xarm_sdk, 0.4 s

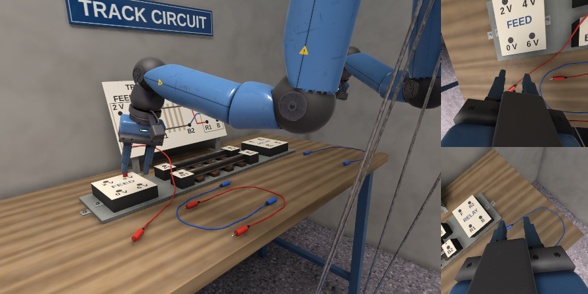R 433 -436 211, 54 -34 -77, -53 -85 0, 38. L 496 346 135, 30 14 -95, -32 -92 -23, 38. Base. Camera -102 607 342, 72 -65 -26, -68 -74 -4
right.set_servo_cartesian([432.9, -435.7, 210.5, -179.9, -39.8, -31.9])
right.set_gripper_position(347)
left.set_servo_cartesian([496.3, 346.4, 135.5, -166.2, -13.2, -22.5])
left.set_gripper_position(348)
base.move(0.0, 0.0, 0.0)

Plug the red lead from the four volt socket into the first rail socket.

right.set_servo_cartesian([432.9, -435.6, 210.6, -179.9, -39.8, -31.9])
left.set_servo_cartesian([395.2, 379.9, 125.4, -169.7, 10.1, -24.1])
left.set_gripper_position(799)
base.move(0.1, -0.1, 0.0)
